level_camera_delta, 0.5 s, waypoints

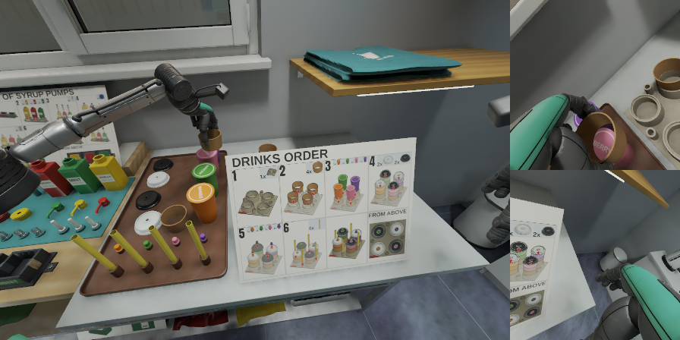R 370 248 182, 0 100 0, 68 0 74, 96, tips 15 -12 123, 21 106 124, 4 106 125, -13 107 122, -28 104 102. L -160 298 531, 0 100 -1, -7 -1 -100, 66, tips 15 -8 124, 24 -88 125, 6 -89 125, -10 -40 62, -21 -39 57. Base. Camera 483, -3 64 77, 100 4 0

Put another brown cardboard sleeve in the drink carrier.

R500500500 L564528545501540499485t500497500i500502500m500501500r500500500l500500500 B500500500
